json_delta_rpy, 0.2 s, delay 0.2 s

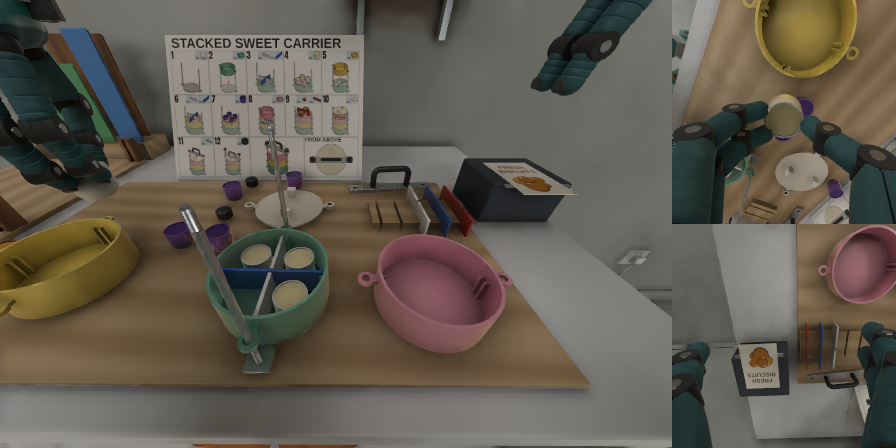R 404 -248 224, 0 0 -100, 0 100 0, 126, tips 0 -75 146, 12 74 147, -12 74 147. L 399 238 151, 1 0 -100, 89 45 1, 24, tips 0 23 145, 12 -21 147, -12 -17 146. Base. Head 0 37. Camera 195 0 234, 80 0 -60, 0 -100 0

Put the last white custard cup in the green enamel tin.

{"left": {"position": {"x": -18.2, "y": -44.2, "z": 13.1}, "rotation": {"roll": 0.0, "pitch": 0.0, "yaw": 9.5}, "grip": 0.08}}
